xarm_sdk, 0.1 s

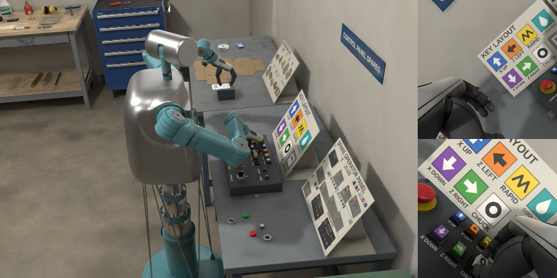R 409 98 90, 0 0 -100, 100 0 0, 5, tips 15 32 124, 15 61 125, 7 44 63. L 309 424 318, 0 0 -100, -100 -1 0, 38, tips 15 -20 124, 24 -73 126, 6 -74 125. Base. Camera 124 -1700 1304, 3 85 -53, 100 -7 -6
right.set_servo_cartesian([409.1, 97.9, 90.2, 180.0, 0.1, 90.3])
right.set_gripper_position(46)
right.move_thumb(15.3, 32.4, 124.3)
right.move_index(15.5, 61.0, 125.1)
right.move_middle(7.0, 44.3, 63.3)
left.set_servo_cartesian([308.6, 424.3, 317.9, -179.8, -0.1, -89.6])
left.set_gripper_position(338)
left.move_thumb(14.6, -20.3, 124.3)
left.move_index(23.9, -73.1, 125.6)
left.move_middle(6.5, -73.8, 125.1)
base.move(0.0, 0.0, 0.0)

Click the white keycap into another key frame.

right.set_servo_cartesian([410.0, 98.6, 89.4, 179.7, 0.0, 90.3])
right.set_gripper_position(0)
right.move_thumb(16.0, 39.5, 122.6)
right.move_index(16.3, 54.6, 123.2)
right.move_middle(6.9, 44.3, 63.2)
left.set_servo_cartesian([308.6, 424.2, 317.9, -179.8, -0.1, -89.6])
left.set_gripper_position(341)
left.move_thumb(14.8, -20.3, 124.3)
left.move_index(24.0, -73.1, 125.7)
left.move_middle(6.1, -74.5, 125.1)
base.move(0.1, 0.0, 0.0)
